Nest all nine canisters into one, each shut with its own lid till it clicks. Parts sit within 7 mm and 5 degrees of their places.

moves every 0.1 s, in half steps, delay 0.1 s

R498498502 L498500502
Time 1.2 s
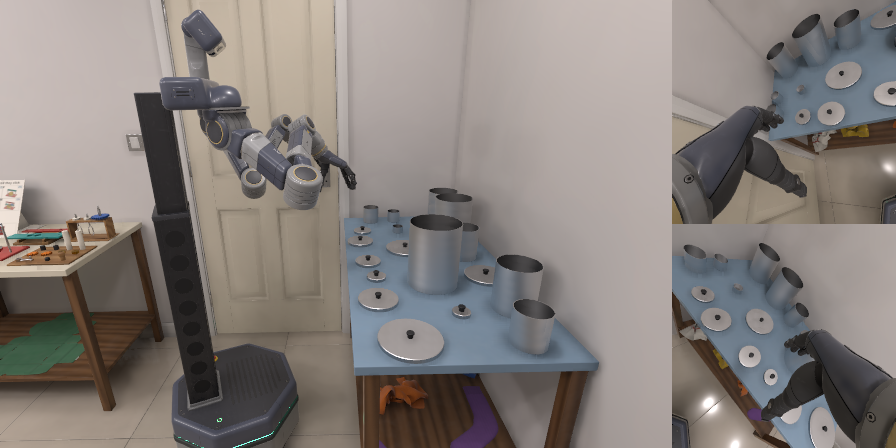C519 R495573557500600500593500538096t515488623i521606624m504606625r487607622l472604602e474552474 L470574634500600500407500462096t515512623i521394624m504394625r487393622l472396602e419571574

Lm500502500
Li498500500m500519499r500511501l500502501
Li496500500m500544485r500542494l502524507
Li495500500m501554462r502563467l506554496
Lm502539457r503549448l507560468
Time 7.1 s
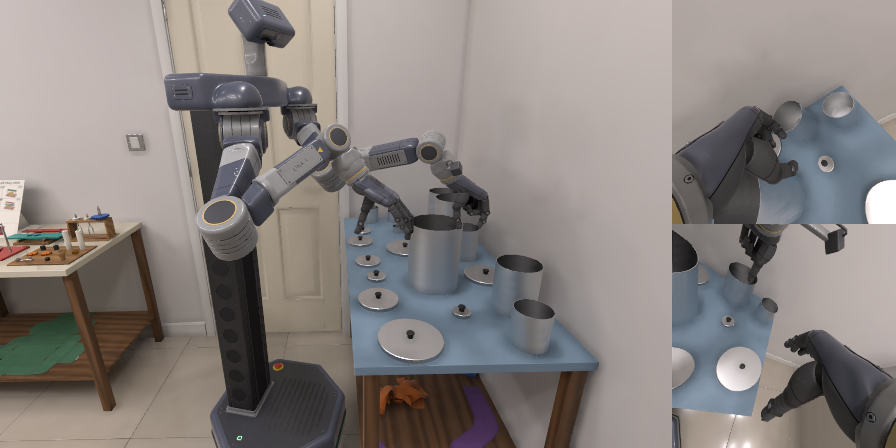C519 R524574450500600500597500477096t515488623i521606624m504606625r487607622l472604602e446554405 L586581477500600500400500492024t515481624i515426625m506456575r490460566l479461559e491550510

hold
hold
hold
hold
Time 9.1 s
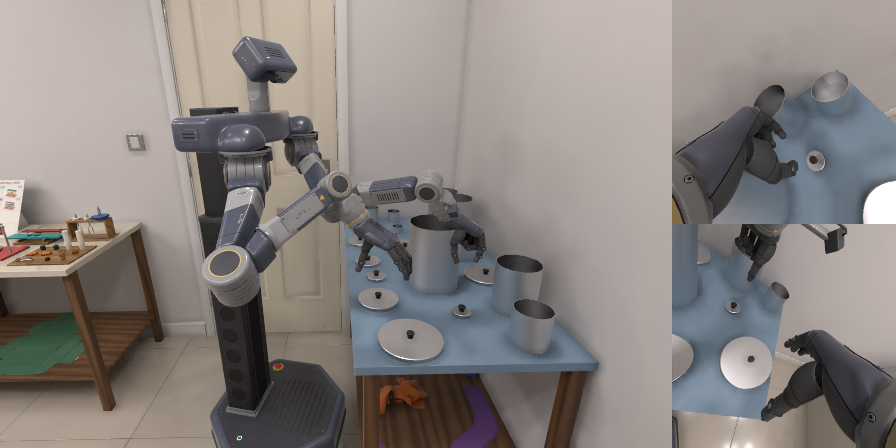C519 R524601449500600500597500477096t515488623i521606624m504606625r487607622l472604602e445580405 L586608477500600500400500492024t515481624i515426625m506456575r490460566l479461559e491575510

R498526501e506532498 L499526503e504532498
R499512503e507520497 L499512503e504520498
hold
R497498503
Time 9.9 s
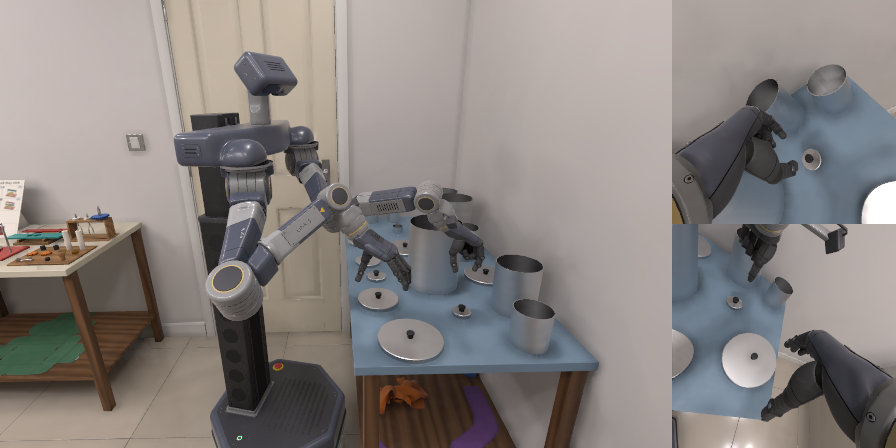C519 R524607449500600500597500477096t515488623i521606624m504606625r487607622l472604602e446587405 L586614477500600500400500492024t515481624i515426625m506456575r490460566l479461559e491582510

L504556514500516500500
L505568515500520500500
L505576517500522500500
L505580515499520498500
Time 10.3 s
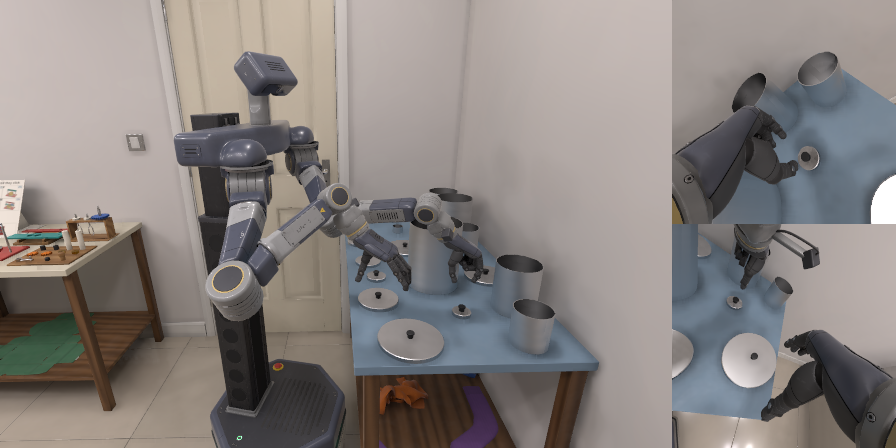C519 R524607449500600500597500477096t515488623i521606624m504606625r487607622l472604602e446587405 L587625479500600501400500504024t515481624i515426625m506456575r490460566l479461559e491588513

L500572511497514499500
L499560507e500516511
L500544504500502500500
L498532501
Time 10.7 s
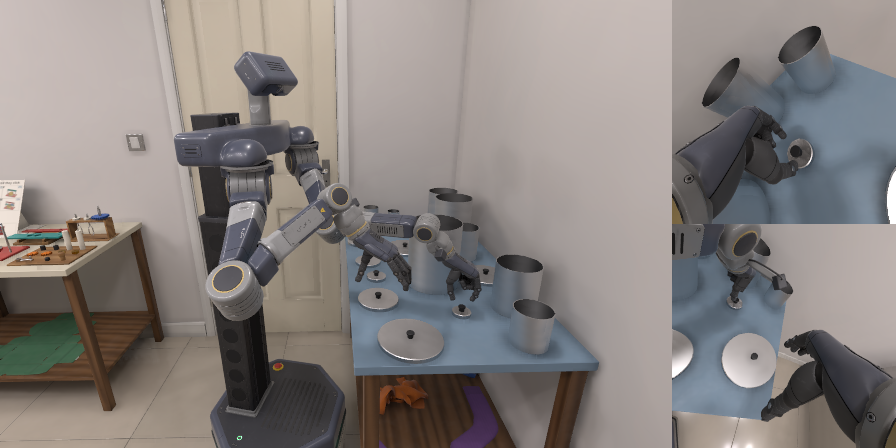C519 R524607449500600500597500477096t515488623i521606624m504606625r487607622l472604602e446587405 L588641481500600500401500514024t515481624i515426625m506456575r490460566l479461559e490595517

L499520503
L499514503
L499508503
hold
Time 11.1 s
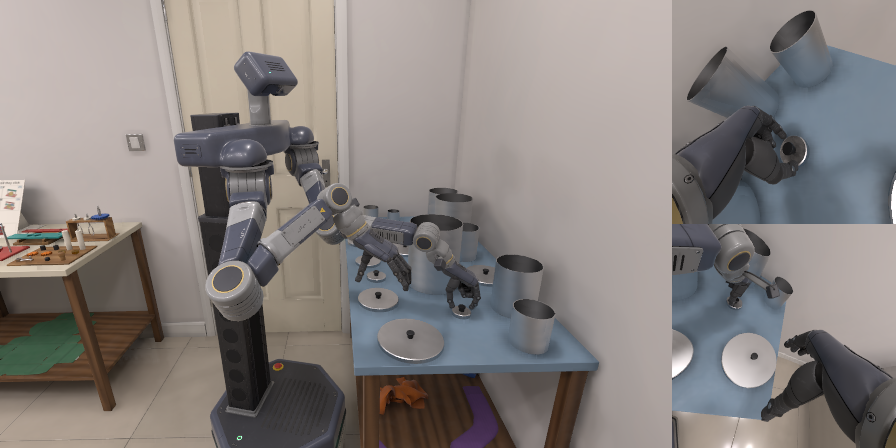C519 R524607449500600500597500477096t515488623i521606624m504606625r487607622l472604602e446587405 L588647481500600500401500515024t515481624i515426625m506456575r490460566l479461559e491596518

hold
hold
L500502504489500500500t500491500i500508500
L501502506481500502500t500487500i500511500
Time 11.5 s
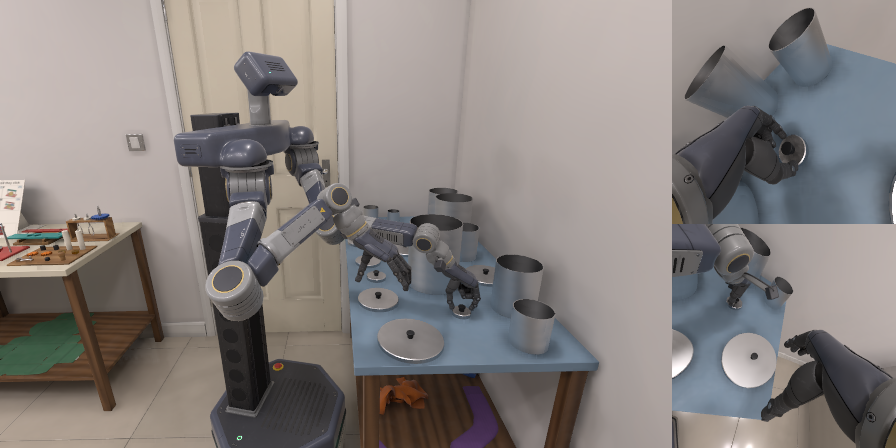C519 R524607449500600500597500477096t515488623i521606624m504606625r487607622l472604602e446587405 L588647481500600499401500515024t515480624i515426625m506456575r490460566l479461559e491596518

L501500506486500502500t500488500i500511500
Lt501500500i500504500
Lt501495498i501506498m500500499r500500499l500500499
Lt501491497i502508497m500500497r500500497l500500497
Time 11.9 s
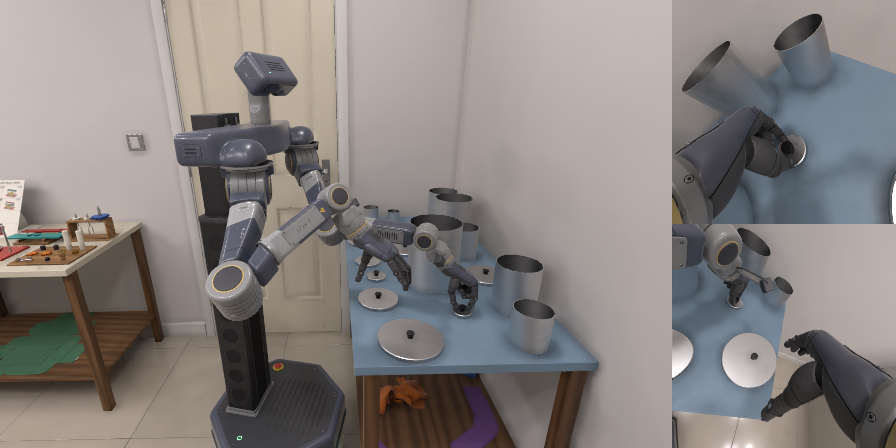C519 R524607449500600500597500477096t515488623i521606624m504606625r487607622l472604602e446587405 L588648481499600491401500515009t515471624i515437625m506456574r490460566l479461559e490597519

L498494501502500499500i501509497
L498484501504500500500t501490498i501509498m500500497r500500497l500500498
L498470501508500499500t501489497i501510497m500500497r500500497l501500498
L497458503512500497500t501488497i502511497m500500497r500500497l501499498
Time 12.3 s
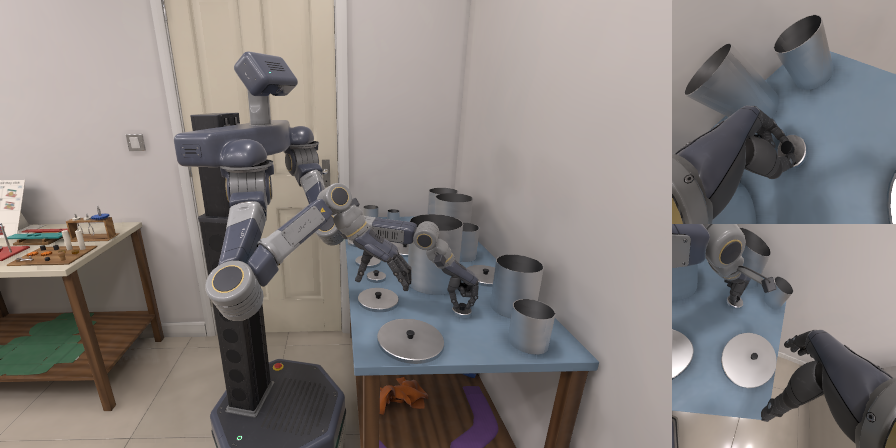C519 R524607449500600500597500477096t515488623i521606624m504606625r487607622l472604602e446587405 L588646481499600493401500515006t515469624i515438625m506456571r490460562l479460556e490597519

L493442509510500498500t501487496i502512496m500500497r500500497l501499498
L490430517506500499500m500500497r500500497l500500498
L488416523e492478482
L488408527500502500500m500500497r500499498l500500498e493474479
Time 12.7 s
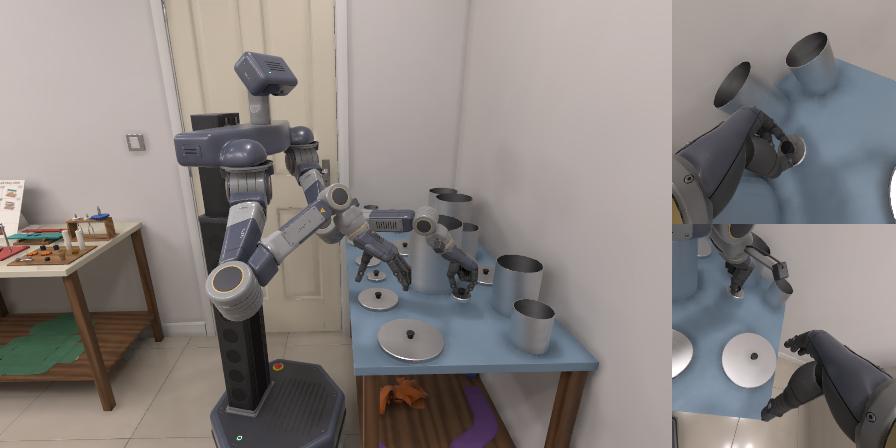C519 R524607449500600500597500477096t515488623i521606624m504606625r487607622l472604602e446587405 L587632484500600500401500515006t515468624i516439625m507456567r490460559l479460553e489594516

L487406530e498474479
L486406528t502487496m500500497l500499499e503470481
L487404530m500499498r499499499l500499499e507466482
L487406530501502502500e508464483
